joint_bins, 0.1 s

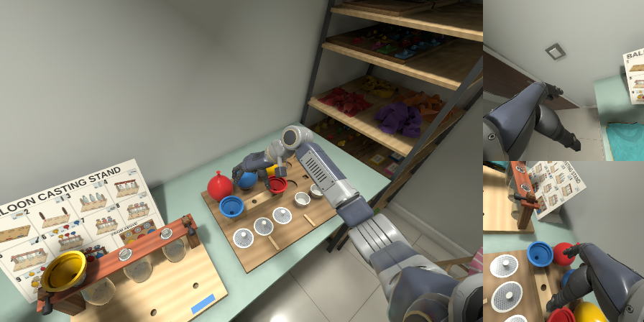R joints 28 51 -51 68 66 -78 -49, 572 -107 980, -1 1 -100, 37 93 0, 96, tips 15 -12 123, 24 106 124, 6 106 125, -10 40 66, -22 39 59. L joints 50 95 64 84 -54 -107 -68, 161 683 1245, 0 -1 -100, -60 -80 0, 96, tips 15 12 123, 21 -106 124, 4 -106 125, -13 -107 122, -28 -104 102. Torso joints 683. Base. Camera 115 -9 1548, 71 -10 -70, -13 -99 0

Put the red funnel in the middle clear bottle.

130 131 131 116 130 129 119 255 128 128 128 128 128 128 128 128 128 128 128 128 128 128 128 128 128 128 128 128 128 128 255 128 128 128 128 128 128 128 128 128 128 128 128 128 128 128 128 128 128 128
